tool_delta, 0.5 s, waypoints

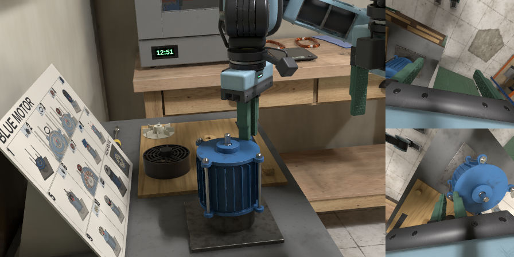R 84 315 779, -1 100 0, -56 0 -83, 16. L 248 228 579, 0 100 0, 29 0 -96, 110. Base. Camera 479, -2 36 93, 100 6 0

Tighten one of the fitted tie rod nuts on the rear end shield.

R476520452500500481500 L500500500 B500500500
